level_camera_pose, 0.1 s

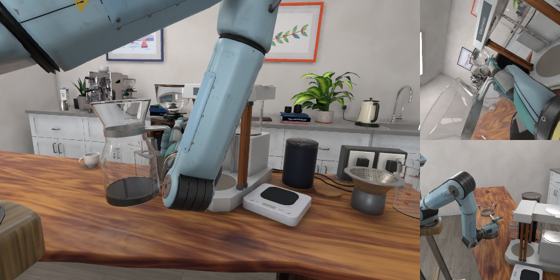R -143 117 573, -83 -22 51, 53 0 85, 0, tips 55 100 78, 23 46 55, 5 45 53, -12 43 50, -29 46 67. Camera 345, 1 22 97, 100 -3 0
R464529393417478551553500585000t500500500i500500500m500500500r500500500l500500500

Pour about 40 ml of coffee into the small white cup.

R453527402416483551552498585000i500502500m500502500r499501498l500500499
